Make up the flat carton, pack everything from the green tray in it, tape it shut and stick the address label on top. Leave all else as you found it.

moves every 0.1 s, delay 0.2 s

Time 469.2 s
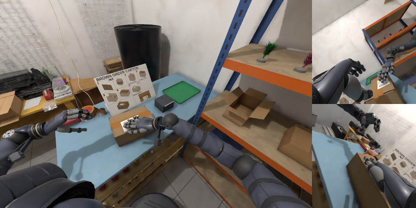C543 R483634332475596508409474531027t555604575i527644597m508648607r483643600l460623585e585605282 L423601325573560534451580464059t515490625i521415626m504416626r487419622l471414610e386599226 E517543

R533466517498500494500i500500499m498503497r500501498 L499499500i500496499
R534466518498500495500r500500499
R534467518498500495500r500499501
R530471515498500495500e511473506
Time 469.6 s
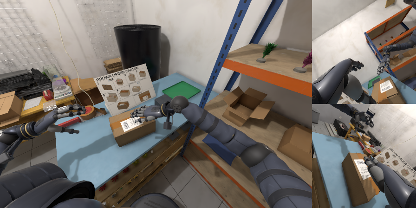C543 R496616338484599506407483532030t555604575i527643596m505653602r483646597l460623585e591593287 L419596323575556536454582467096t515512623i521395624m504394625r487394622l472396602e387600225 E517543

R523478511499500496500
R514486507
R506494503
hold
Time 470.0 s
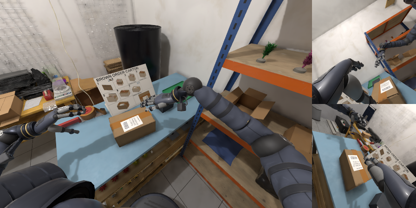C543 R509604345491600503406490532030t555604575i527643596m504653602r483645598l460623585e595583290 L419596323575556536454582467096t515512623i521394624m504394625r487394622l472396602e387600226 E517543

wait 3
R500501500 L501499500
hold
R500501500 L501500499
hold
